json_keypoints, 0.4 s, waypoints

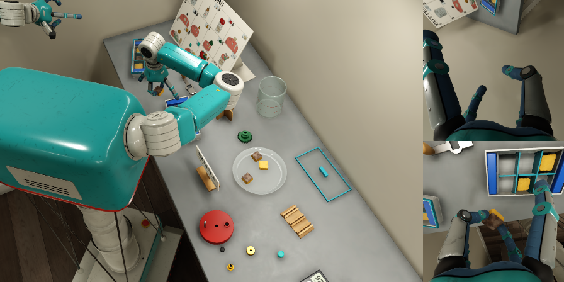R 409 -118 124, 1 0 -100, -96 29 0, 25, tips 0 -19 123, 83 0 118, 0 19 123, -83 0 118. L 489 259 330, 81 -12 -57, -58 -2 -82, 43, tips 0 28 123, 96 0 108, 0 -28 123, -93 0 111. Base. Camera -517 -554 1272, 54 14 -83, 25 -97 1
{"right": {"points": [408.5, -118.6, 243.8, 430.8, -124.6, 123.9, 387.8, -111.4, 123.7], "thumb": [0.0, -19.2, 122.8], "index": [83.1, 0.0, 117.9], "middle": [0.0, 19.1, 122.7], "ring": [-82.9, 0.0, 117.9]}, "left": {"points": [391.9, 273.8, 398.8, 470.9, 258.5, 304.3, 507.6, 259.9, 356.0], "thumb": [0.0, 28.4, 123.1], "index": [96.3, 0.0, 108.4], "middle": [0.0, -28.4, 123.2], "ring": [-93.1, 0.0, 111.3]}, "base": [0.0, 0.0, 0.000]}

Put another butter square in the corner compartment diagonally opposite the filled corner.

{"right": {"points": [409.9, -142.9, 226.8, 423.0, -151.2, 106.8, 397.9, -133.9, 106.8], "thumb": [0.0, -15.4, 121.2], "index": [82.4, 0.0, 117.9], "middle": [0.0, 12.6, 120.0], "ring": [-82.7, 0.0, 118.0]}, "left": {"points": [391.8, 273.9, 398.9, 470.8, 258.5, 304.4, 507.5, 259.9, 356.1], "thumb": [0.0, 28.3, 123.1], "index": [96.5, 0.0, 108.2], "middle": [0.0, -28.7, 123.6], "ring": [-96.3, 0.0, 108.1]}, "base": [0.2, 0.0, 0.000]}
